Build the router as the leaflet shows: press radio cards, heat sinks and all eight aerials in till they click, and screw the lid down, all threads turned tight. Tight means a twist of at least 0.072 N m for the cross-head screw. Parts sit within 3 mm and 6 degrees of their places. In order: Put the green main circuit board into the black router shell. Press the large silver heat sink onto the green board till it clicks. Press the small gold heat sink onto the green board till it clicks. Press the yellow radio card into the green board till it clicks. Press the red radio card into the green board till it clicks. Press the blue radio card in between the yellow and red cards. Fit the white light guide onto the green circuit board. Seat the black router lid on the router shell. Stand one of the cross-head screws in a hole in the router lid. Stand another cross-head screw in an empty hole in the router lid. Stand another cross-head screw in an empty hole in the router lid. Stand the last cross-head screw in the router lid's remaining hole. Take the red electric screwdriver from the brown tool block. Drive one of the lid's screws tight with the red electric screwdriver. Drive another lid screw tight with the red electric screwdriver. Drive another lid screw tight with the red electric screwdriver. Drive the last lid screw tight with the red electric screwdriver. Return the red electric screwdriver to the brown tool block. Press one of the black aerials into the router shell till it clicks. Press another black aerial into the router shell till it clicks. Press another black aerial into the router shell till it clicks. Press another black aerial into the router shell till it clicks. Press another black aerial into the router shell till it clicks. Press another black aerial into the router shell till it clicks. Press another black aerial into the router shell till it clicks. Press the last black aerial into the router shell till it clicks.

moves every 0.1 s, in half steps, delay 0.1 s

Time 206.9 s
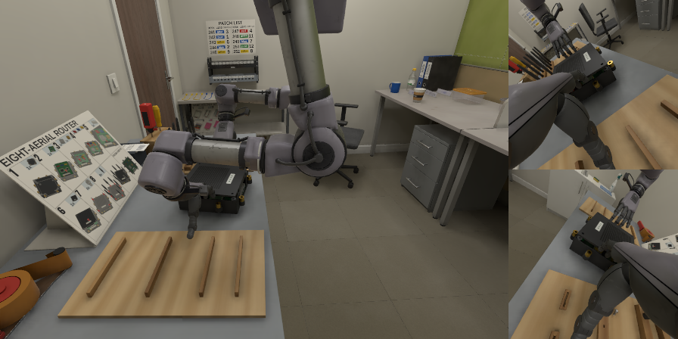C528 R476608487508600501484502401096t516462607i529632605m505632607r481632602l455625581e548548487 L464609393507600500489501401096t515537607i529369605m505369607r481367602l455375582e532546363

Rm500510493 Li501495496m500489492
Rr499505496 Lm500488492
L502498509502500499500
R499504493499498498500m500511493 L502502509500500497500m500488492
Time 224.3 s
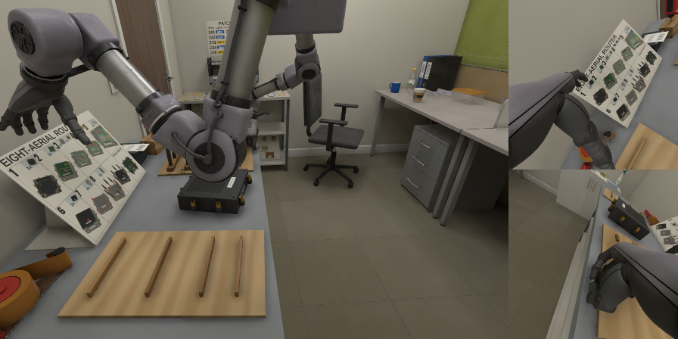C528 R498622539509600502482503402000t515537608i522555609m505544565r488542558l473539552e553531529 L401545379500600500589500455096t515537607i529368604m505367605r481367601l455375582e485545358

R477480500
R472482497500500503500
R473486491498498514500
R480492488495498529500
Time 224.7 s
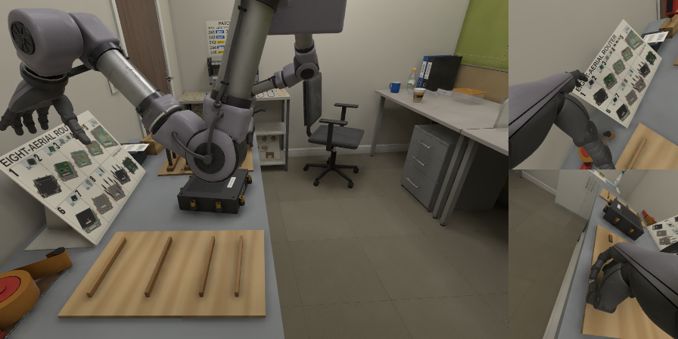C528 R492618538506600502482503402000t515537608i522555609m505544565r488542558l472539552e553530530 L401545379500600500589500455096t515537607i529368604m505367605r481367601l455375582e485545358

R482496484494500551500
R477494475492500567500
R471492454490498574500
R462494436487498574500
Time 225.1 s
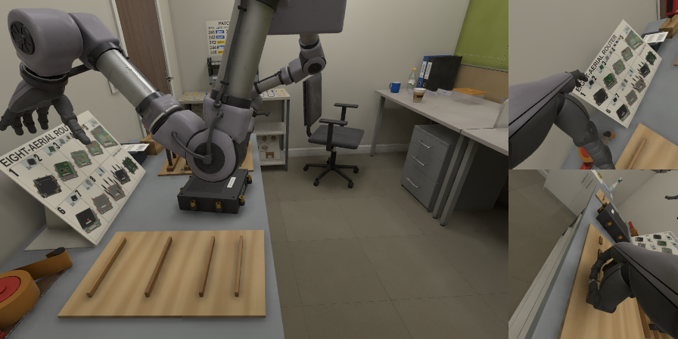C528 R486617533466594497485491402000t516537608i522555609m505545565r488542558l472539552e562524533 L401545379500600500589500455096t515537607i529368604m505367605r481367601l455375582e485545358

R450500425488500571500
R445504421488500566500
R453508435488500553500
R466510458490500536500
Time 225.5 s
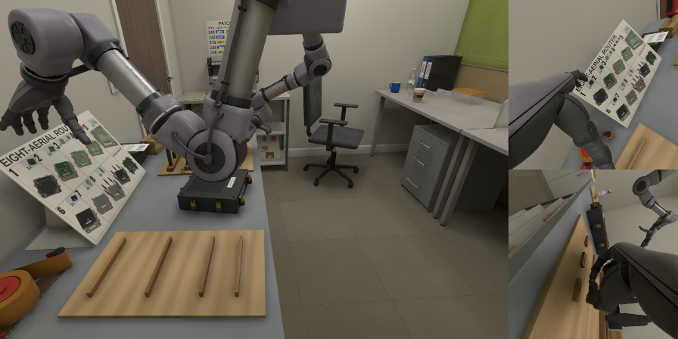C528 R474616516425565489494477403000t516537608i522555609m505545565r488542558l472539552e560532524 L401545379500600500589500455096t515537607i529368604m505367605r481367601l455375582e485545359

R482506484495498517500
R495502497
R500500500500500500500
hold
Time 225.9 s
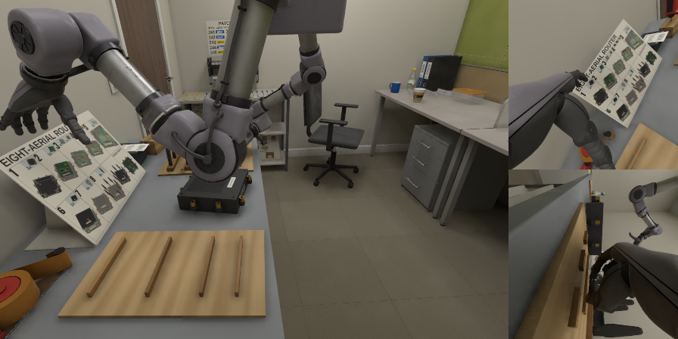C528 R470617513418556487497473404000t516537608i522555609m505545565r488542558l472539552e558534521 L401545379500600500589500455096t515537607i529368604m505367605r481367601l455375582e485545359

hold
hold
R500506500500494497500
R498512501501490492500
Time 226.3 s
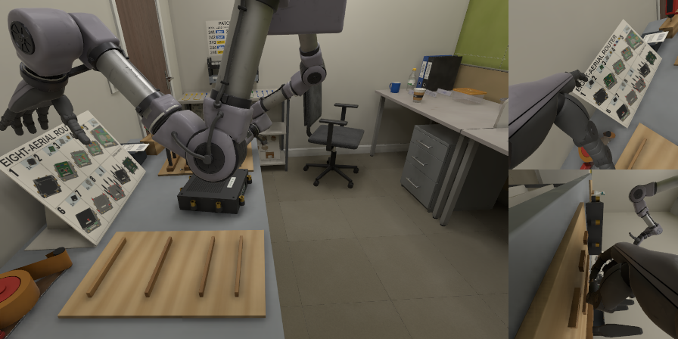C528 R470617513419556487497473404000t516537608i522555609m505545565r488542558l472539552e557535521 L401545379500600500589500455096t515537607i529368604m505367605r481367601l455375582e485545358

R496512501501492492500
R497510500500494497500
R500506500500496497500
hold
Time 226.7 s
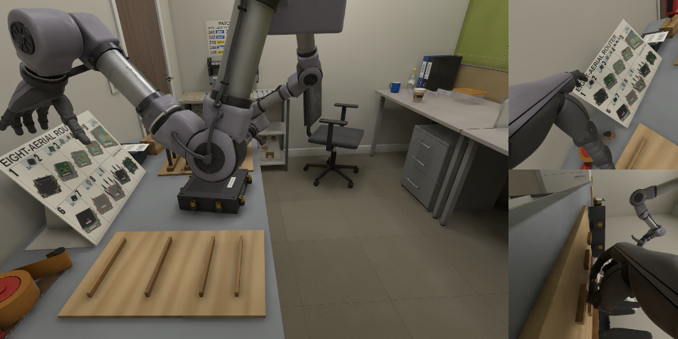C528 R470619512422560482502474404000t515537608i522555609m505545565r488542558l472539552e554536521 L401545379500600500589500455096t515537607i529368604m505367605r481367601l455375582e485545358

hold
hold
Rt500502499i500498499
Rt501500500i500499500
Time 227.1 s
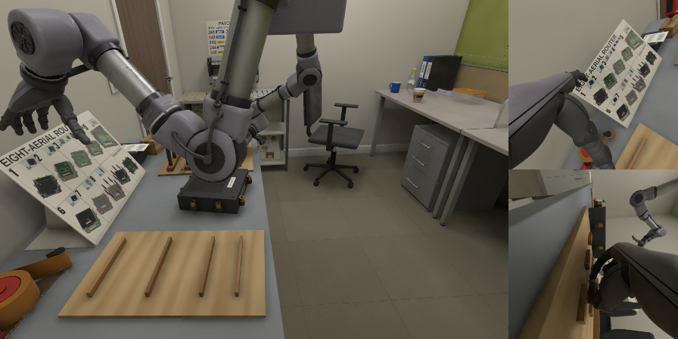C528 R470619513422560482502474403000t516537608i522555609m505545565r488542558l472539552e554536521 L401545379500600500589500455096t515537607i529368604m505367605r481367601l455375582e485545358

Rt500499500i500501500
hold
Rt500498500i500502500
Rt500496500i501504500m500499503r500499502l500499502
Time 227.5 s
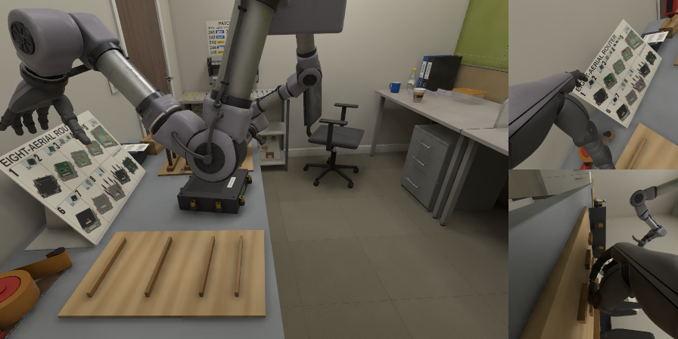C528 R470619513422560482502474403000t516536608i522556609m505545565r488542558l472539552e554536521 L401545379500600500589500455096t515537607i529368604m505367605r481367601l455375582e485545358

Rt500493500i501507500m500499505r500499505l500499504
Rt500491501i501509500m500500506r500498506l500499505
Rt500494500m500500506r500499505l500499505
Rt500495500r500499504
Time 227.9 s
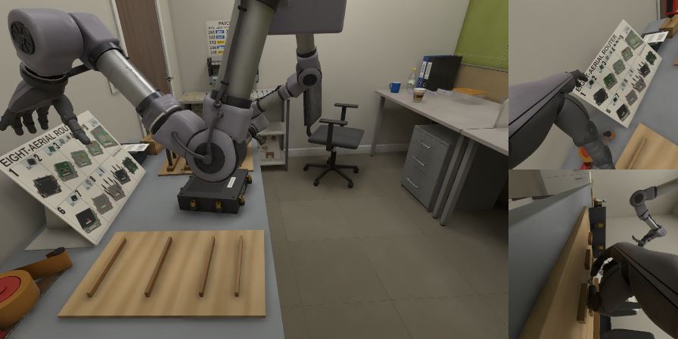C528 R470619513422560482502474403010t515529608i523565610m505544571r489540564l473538557e554536521 L401545379500600500589500455096t515537607i529368604m505367605r481367601l455375582e485545358

Rt500496500m500500503
Rl500500501
hold
Rt501497501
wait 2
R500490500t501499501i500499500
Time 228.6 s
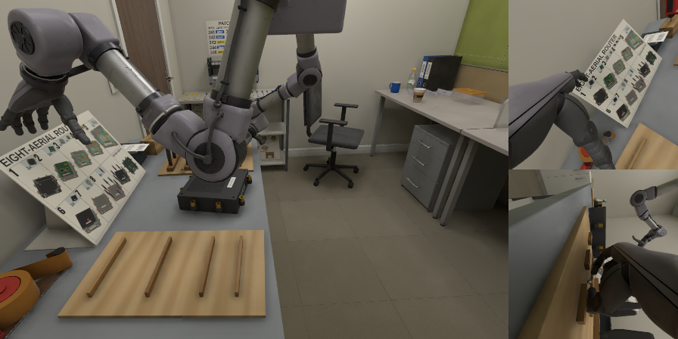C528 R470619513422560482502474403013t515527608i523566610m505544574r489540566l473538559e554536521 L401545379500600500589500455096t515537607i529368604m505367605r481367601l455375582e485545358

R498482501500498497500t501502500i500497499m500500499r500500499l500500499
R498484501503494488500t500504499i500496499m500500497r500500497l500500497
R497490502507490477500
R497492502513484464500t500502500i500498501m500500501r500500501l500500502
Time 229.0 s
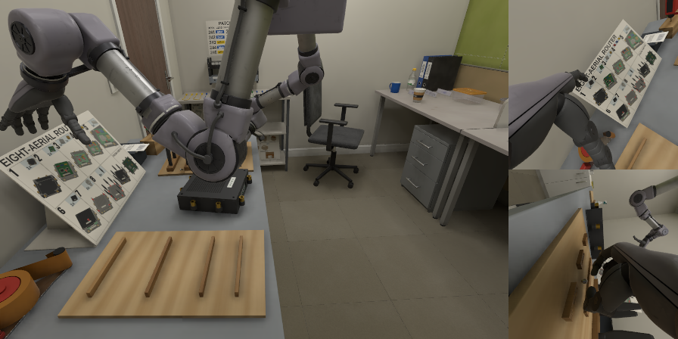C528 R470617513429568481504476403010t516529608i522562609m505544572r489540564l473538557e556534523 L401545379500600500589500455096t515537607i529368604m505367605r481367601l455375582e485545358

R494492502518478452500t500503501i500497501l500500503
R492488499524474443500
R492484496527472438500t500503500
R495480494530472441500t500501499i500497499l500500499
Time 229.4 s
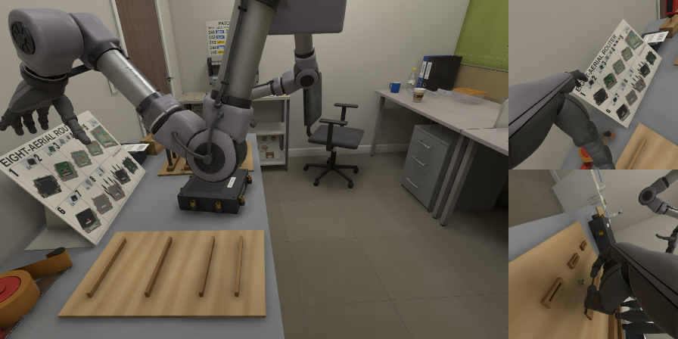C528 R470615513465592484515489402005t516531609i522560610m505544574r489540566l473538560e548539519 L401545379500600500589500455096t515537607i529368604m505367605r481367601l455375582e485545359

R497476490530474445500i500501500l500499500
R500480490525482457500i500500499l500499500
R501486492516488472500t500501500i500501500l500500501
R503492498508492484500t500501501
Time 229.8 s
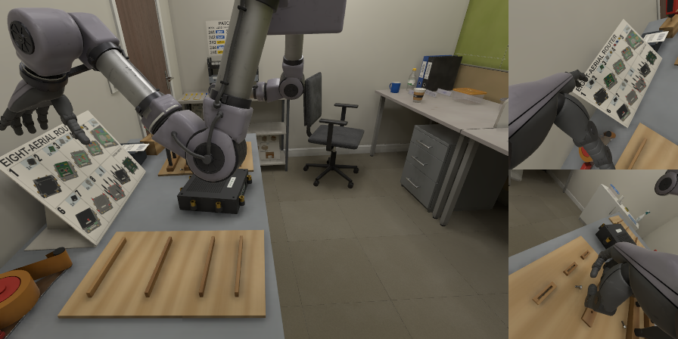C528 R471611512497600499528500404005t516532608i522559609m505544574r489540566l473537560e534545507 L401545379500600500589500455096t515537607i529368604m505367605r481367601l455375582e485545359

R502498499
hold
hold
R498518501500496500500
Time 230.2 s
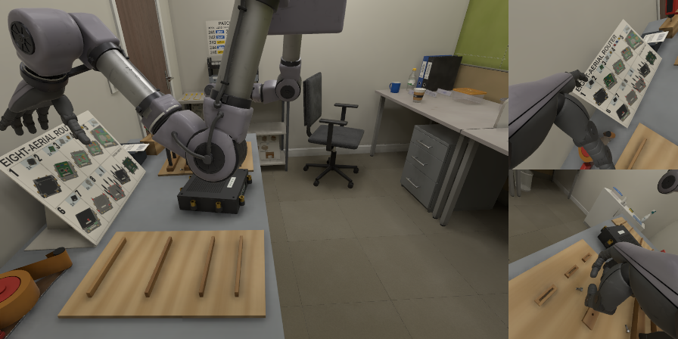C528 R471611512500600500529500404004t516533609i522560609m505544574r489540566l473537560e533545506 L401545379500600500589500455096t515537607i529368604m505367605r481367601l455375582e485545358

R498536501500494500500
R499538498500494500500
R500532500
R498526501
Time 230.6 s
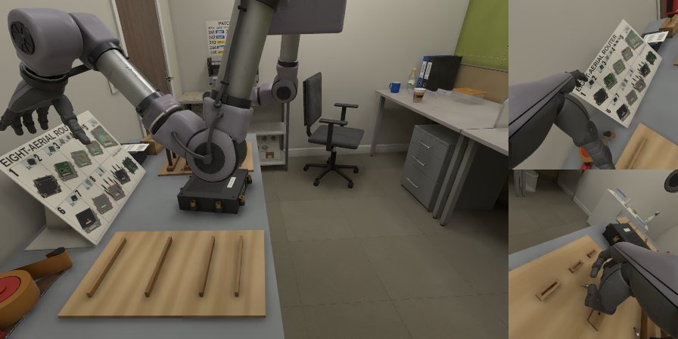C528 R471618512500600500533500405004t516533609i522560609m505544574r489540566l473537560e529546504 L401545379500600500589500455096t515537607i529368604m505367605r481367601l455375582e485545359

R500518500
R500510500
Rt500502500i500499501
Rt500505500i500496501
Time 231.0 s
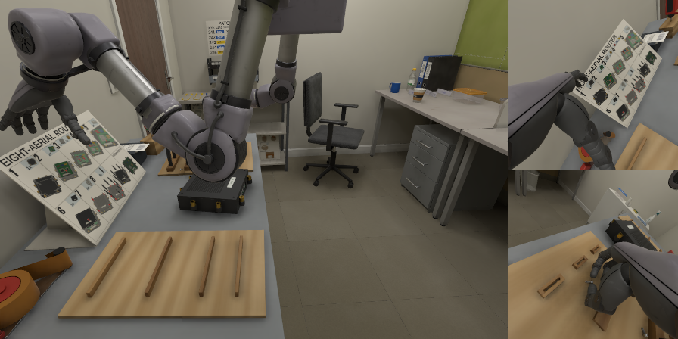C528 R471621512500600500533500405004t516533609i522559609m505544574r489540566l473537560e527546503 L401545379500600500589500455096t515537607i529368604m505367605r481367601l455375582e485545358

Ri500495500
Rt500504500i500494500
Rt499500500i500497500
Rt500501498i500498498l500500499
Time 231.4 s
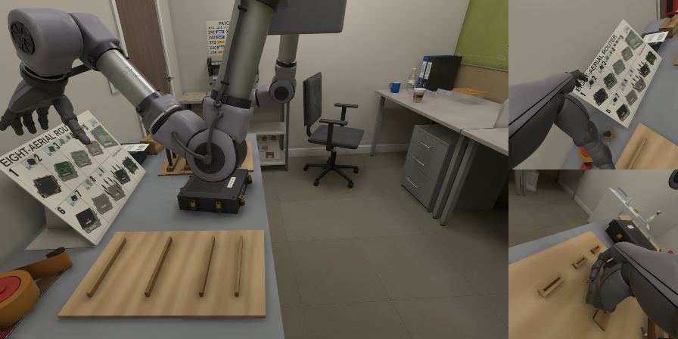C528 R471621512500600500533500405000t515537609i522555611m505544574r489540566l473537560e527546503 L401545379500600500589500455096t515537607i529368604m505367605r481367601l455375582e485545358

Rt501502497i500498497m500500497r500500497l500500497
Rt501504498i500497498
Rm500500497r500500497
Rm500500497r500500497l500500498
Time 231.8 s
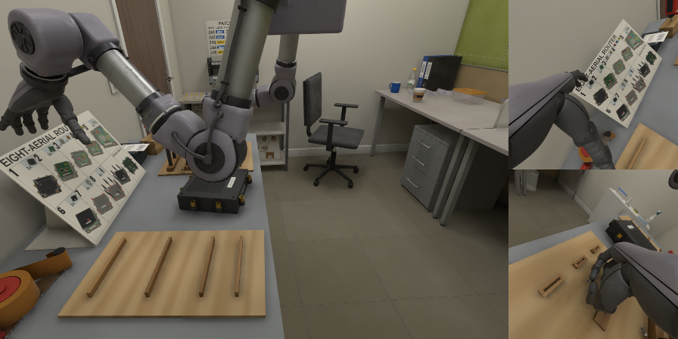C528 R471621512500600500533500405000t515537608i522554609m505544571r489540563l473537557e527546503 L401545379500600500589500455096t515537607i529368604m505367605r481367601l455375582e485545358

Rm500500497l500500498
R500498500m500500497r500501498l500500498
R500490500
R502484499m500500498r500501499l500501498
